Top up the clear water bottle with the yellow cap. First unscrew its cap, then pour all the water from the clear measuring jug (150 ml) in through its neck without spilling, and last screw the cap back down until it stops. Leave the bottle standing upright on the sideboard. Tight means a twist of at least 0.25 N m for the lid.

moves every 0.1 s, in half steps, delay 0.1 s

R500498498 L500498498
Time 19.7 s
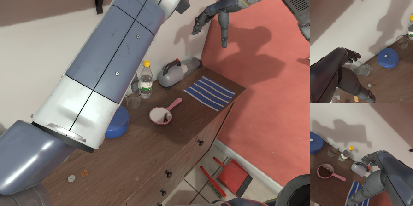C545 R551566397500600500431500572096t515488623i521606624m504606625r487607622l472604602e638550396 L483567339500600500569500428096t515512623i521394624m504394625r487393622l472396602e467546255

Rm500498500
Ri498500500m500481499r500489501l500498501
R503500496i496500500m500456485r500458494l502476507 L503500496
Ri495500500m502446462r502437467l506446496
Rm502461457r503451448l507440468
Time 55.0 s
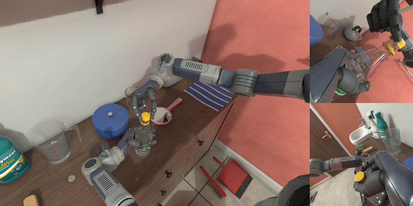C545 R500619352517542411402500482014t515525624i515564626m507545562r490543556l478541551e591600380 L508647352599500512512501401027t516481623i521433625m504444625r487440621l472426608e504621263

L502498498500500500500
hold
hold
hold
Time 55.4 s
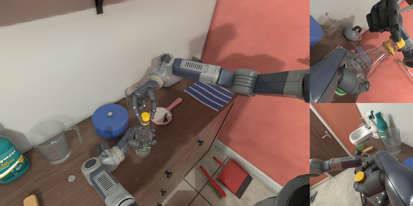C545 R500619352517542411402500482014t515525624i515564626m507545562r490543556l478541551e591600380 L508647352599500512512501401027t515481623i521433625m504444625r487440621l472426608e504621263

R502496498 Lt498492499l500502500
R502490498 Lt499497500i500501500m500501500r500501500l500501500
R506484501 Lt500501500i500499500m500499500r500499500l500499500
R509480508502502500500 Lt500501500i500498500m500498500r500498500l500498500
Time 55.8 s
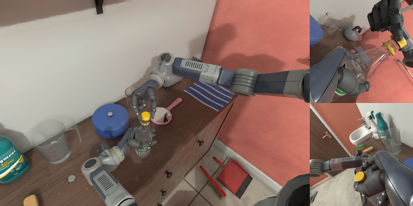C545 R500617352517542411402500482014t515525624i515564626m507545562r490543556l478541551e591600380 L508647352599500512512501401030t515483624i521433625m504444625r487440621l472426608e504621263

R516480520500506500500 L504500499500498500500t500502500i500497500m500496500r500496500l500497500
R524484533500510500500t501517496i503482494 L504502499498496500500t500502500i500496500m500495500r500495500l500496500
R535490550500514500500 L502502498498492500500t500510500i500488500m500484500r500487500l499489500
R545496562500516500500 L502500500500488500500t500520500i500477499m500472500r500474500l500481498
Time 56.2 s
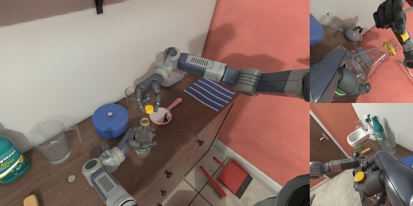C545 R505614360510542410401500489014t515525624i515564626m507545562r490543556l478541551e598601382 L508647352599500515515500401042t515488624i521426625m504436625r487433621l472419609e506622262

R550502567500518500500e551506510 L502498500500484500500t500527498i500474499m500468500r500475501l499480495
R550508567500520500500e554506507 L500496500500480500500t500518499i500479500m500475501r500474501l501483492
R553518562500520500500e551512498 L498496500500480500500t500508499m500480500r500480500l502488492
R555526554500518500500e549518491 L500496500500480500500t500501500r500487499l501488492
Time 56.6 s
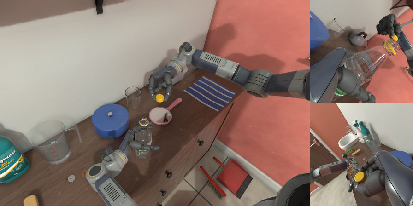C545 R515616375496542410400500504014t515525624i515564626m507545562r490543556l478541551e610603383 L508647353596500529529500404096t515513623i521396625m504400626r487398623l473397603e513626256

R556538548500518500500e548522485 L500498500500480500500i500498499l499496498
R557546544500520500500e547526479 L500498500500480500500l498501501
R557550540500520500500e544526474 L500498502500482500500t500499500l499503502
R558552538500518500500e540522475 L500498500500482500500
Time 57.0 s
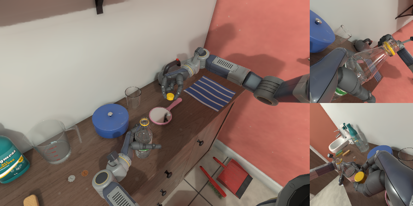C545 R529627387481542411402500521014t515525624i515564626m507545562r490543556l478541551e622609378 L507647354590500544544500410096t515513623i521399626m504394625r487393622l472395602e521629252

R557552540500518500500 L496496497500482500500
R557550540500520500500 L491496494500484500500
R558550538500520500500 L480492488500486500500
R558552538500518500500 L471488480500490500500
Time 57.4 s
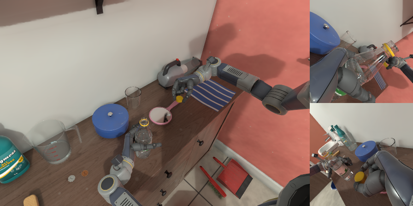C545 R541639396467542415407500536014t515525624i515564626m507545562r490543556l478541551e629614372 L504645353584501555555500416096t515512623i521399626m504394625r487393622l472395602e528631250

R556552538502518498500 L461482472
R554550537502518498500e521506486 L454478466500498500500
R551544533500516500500e518502491 L453472468496496501500
R544536527500514500500 L463466472489494502500
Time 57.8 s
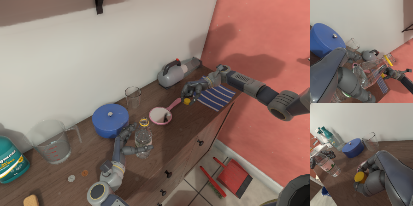C545 R551649404457542420412500547014t515525624i515564626m507545562r490543556l478541551e634616368 L495641348582502557557498418096t515512623i521399626m504394625r487393622l472395602e527631249

R529524518500510500500 L474458476485490505500
R518514510500506500500 L481452482478486508500
R509506504 L487448485474484507500
L490444488472482509500
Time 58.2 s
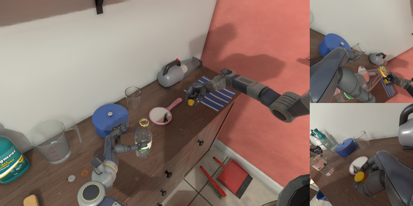C545 R555653407453542422414500552014t515525624i515564626m507545562r490543556l478541551e634616367 L490632344576515564565488425096t515512623i521399626m504394625r487393622l472395602e532631247

L490444490472480509500
L485448491472480509500
L481458494472480509500
L474466499472480509500
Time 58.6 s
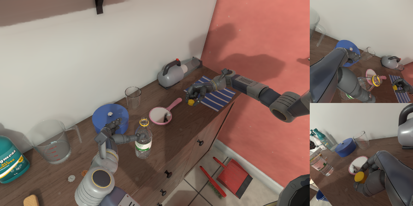C545 R555653407453542422414500551014t515525624i515564626m507545562r490543556l478541551e634616367 L486621342563535569577478441096t515512623i521399626m504394625r487393622l472395602e530631247

L465478503472482509500e434484493
L458488508472482509500
L453494509472480509500
L453496511472480509500
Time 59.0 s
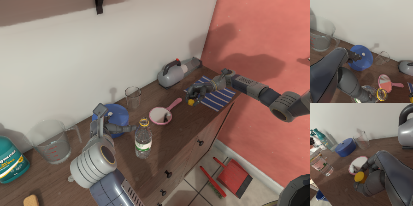C545 R555653407453542422414500551014t515525624i515564626m507545562r490543556l478541551e634616367 L476619344550554567587472458096t515512623i521399626m504394625r487393622l472395602e515627247

L453496511470480508500
L453496511470480508500
L453496513472480509500
L453496513472480509500
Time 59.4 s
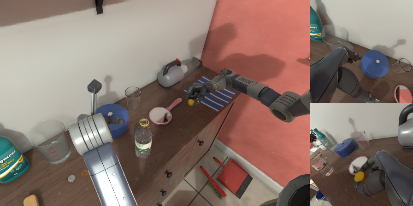C545 R555653407453542422414500551014t515525624i515564626m507545562r490543556l478541551e634616367 L465619347536572560593470479096t515512623i521399626m504394625r487393622l472395602e500619252

L451496511472480509500
L451496513472482509500
L453496513471482511500
L453496513471480511500e454444546
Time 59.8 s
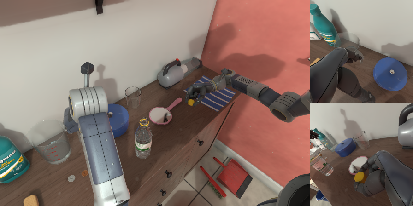C545 R555653407453542422414500551014t515525624i515564626m507545562r490543556l478541551e634616367 L453619350523586546597474499096t515512623i521399626m504394625r487393622l472395602e489609261

L453498513470480508500
L453498513470480508500
L452498515471480511500
L452498515471480511500
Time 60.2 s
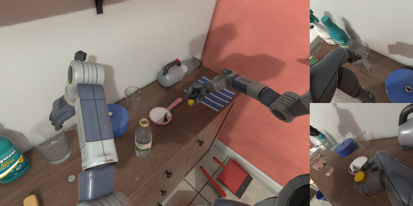C545 R555653407453542422414500551014t515525624i515564626m507545562r490543556l478541551e634616367 L441619352511595528596483520096t515512623i521399626m504394625r487393622l472395602e481597273

L459504512472482509500
L467512510472482509500
L476518506476482509500
L487520504480486508500
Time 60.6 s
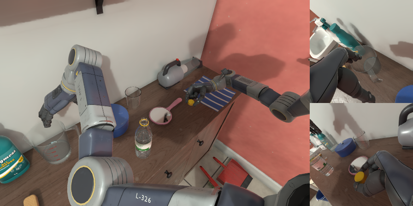C545 R555653408453542422414500551014t515525624i515564626m507545562r490543556l478541551e635616367 L433622354503600508593494536096t515512623i521399626m504394625r487393622l472395602e482586286

L496518501485490505500
L498512498491494504500
L501508496
hold
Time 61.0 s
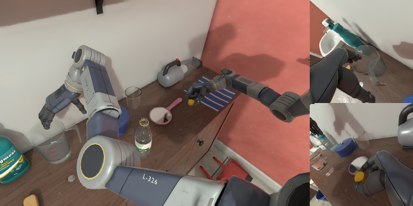C545 R555653408453542422414500551014t515525624i515564626m507545562r490543556l478541551e635616367 L432625354500600500591500541096t515512623i521398626m504394625r487393622l472395602e484584291

L501500496500500500500
hold
hold
hold
R498498498
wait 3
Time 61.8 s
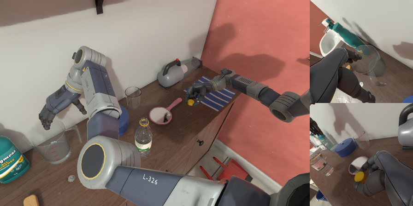C545 R555653408453542422414500551014t515525624i515564626m507545562r490543556l478541551e634616367 L432625354500600500591500541096t515512623i521398625m504394625r487393622l472395602e484584291

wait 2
Li501496499r500513501l500504502
Li502496499m501500500r500541494l502526507
Lm502500500r502561468l506555495
Li502498500r503549450l507559466
Lr502522458l504534452
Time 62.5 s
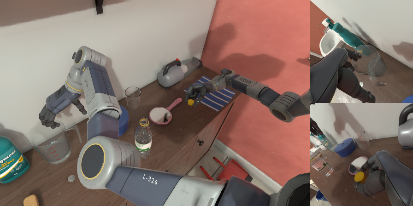C545 R555653408453542422414500551014t515525624i515564626m507545562r490543556l478541551e634616367 L432625354500600500591500541096t515512623i523395624m506394625r489457590l477453595e484584291

Ll501508466
Rt503517496 Lr500500494
Ll500499497
Lr500500498
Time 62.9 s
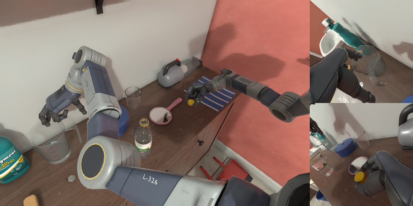C545 R555653408453542422414500551014t516525624i515564626m507545562r490543556l478541551e634616367 L432625354500600500591500541096t515512623i524395625m506394625r490461570l478461561e484584291

Lr500500498
Lr500500498
Rt500517496 Lr500500498
hold
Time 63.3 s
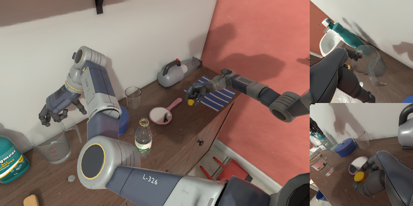C545 R555653408453542422414500551014t516525624i515564625m507545562r490543556l478541551e634616367 L432625354500600500591500541096t515512623i524395625m506394625r490461567l478461560e484584291

L500502498t500486502i500508501m500507500r500499499
L500506498t500482502i500512501m500512500
L501512496m500512500
L501518496500498500500t500495500i500505498m500511500
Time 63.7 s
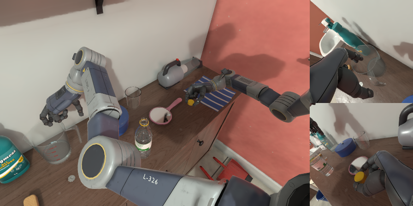C545 R555653408453542422414500551014t516525624i515564625m507545562r490543556l478541551e634616367 L432627354500600500591500541075t515496625i524408627m506405625r490460567l478461560e484585291

L500524498t500498500i500500499m501505500
L502526498i500503500m501503500
L502522498t500496500i500501500r500500499l501500499
L502514498t500500499i500501500m500501500l501500500
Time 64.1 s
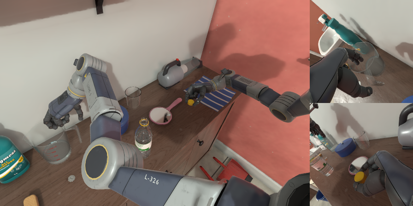C545 R555653408453542422414500551014t515525624i515564625m507545562r490543556l478541551e634616367 L432632355500600500591500542069t515494625i524410626m507411625r490460566l479461560e486587292

L503508496t500498500m500502500
Lt500502500i500502500m500501500
hold
hold
L501502496
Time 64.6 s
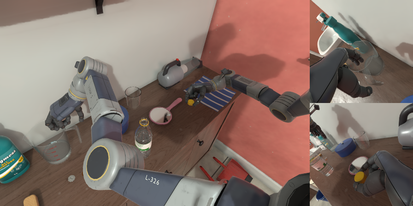C545 R555653408453542422414500551014t515525624i515564625m507545562r490543556l478541551e634616367 L432634355500600500591500542068t515495624i524412626m507412625r490460566l479461560e486587292

L501508496
L501520496500502500500
L501528496
L501532496500502500500
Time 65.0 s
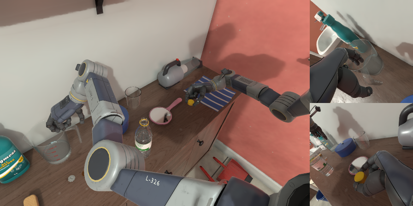C545 R555653408453542422414500551014t515525624i515564625m507545562r490543556l478541551e634616367 L432638354500600500591500541068t515495624i524412626m507412625r490460566l479461560e487589291

L501534496
L501526496
L501514496
L500506498
